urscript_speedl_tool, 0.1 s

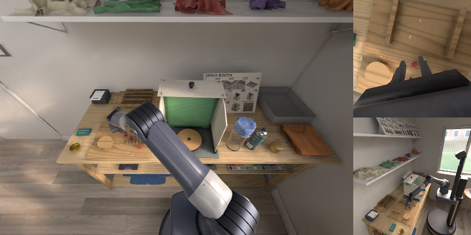R -346 714 526, -20 91 36, 87 0 49, 36. Base. Head 0 49. Camera 786, 0 75 66, 100 0 0

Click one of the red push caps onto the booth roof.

speedl(in_tool([-0.030, -0.003, 0.026, 0.00, 0.00, 0.00]), a=5)
rq_move(172)
set_base([0.000, 0.000, 0.00])
set_head([0.00, 0.00])
